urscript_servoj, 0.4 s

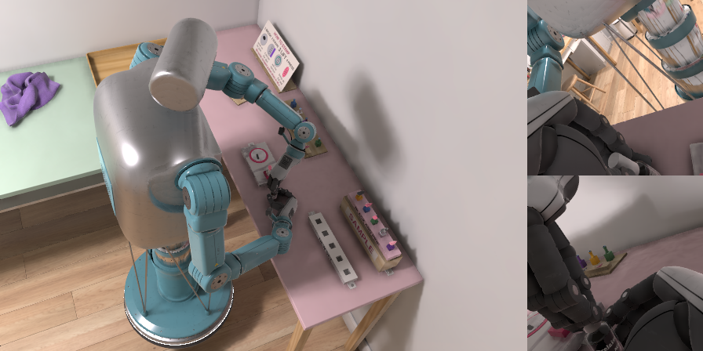R joints -3 12 -15 87 89 -43 -15, 370 -40 817, -13 92 -37, 99 14 0, 20, tips 16 27 124, 24 61 126, 6 62 125. L joints 68 4 -90 60 110 -78 -99, 370 -35 861, -7 -4 -100, 84 54 -8, 6, tips 15 -36 124, 23 -59 125, 6 -57 124. Torso joints 366. Base. Camera -157 -846 2213, 30 51 -80, 91 -40 9
servoj([-0.0573, 0.2174, -0.2558, 1.5258, 1.5544, -0.7575, -0.2662]) # right
rq_move(203) # right
set_thumb([0.016, 0.027, 0.124]) # right
set_index([0.024, 0.061, 0.126]) # right
set_middle([0.006, 0.062, 0.125]) # right
servoj([1.1861, 0.0685, -1.5768, 1.0465, 1.9270, -1.3580, -1.7215]) # left
rq_move(238) # left
set_thumb([0.015, -0.036, 0.124]) # left
set_index([0.023, -0.059, 0.125]) # left
set_middle([0.006, -0.057, 0.124]) # left
set_torso([0.366])
set_base([0.000, 0.000, 0.0000])

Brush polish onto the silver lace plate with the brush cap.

servoj([-0.0563, 0.2188, -0.2576, 1.5251, 1.5481, -0.7561, -0.2607]) # right
rq_move(242) # right
set_thumb([0.019, 0.047, 0.118]) # right
set_index([0.023, 0.051, 0.122]) # right
set_middle([0.006, 0.055, 0.122]) # right
servoj([1.1865, 0.0826, -1.5794, 1.0807, 1.9153, -1.3348, -1.6761]) # left
rq_move(230) # left
set_thumb([0.015, -0.034, 0.124]) # left
set_index([0.023, -0.061, 0.125]) # left
set_middle([0.006, -0.058, 0.125]) # left
set_base([0.000, 0.000, 0.0001])
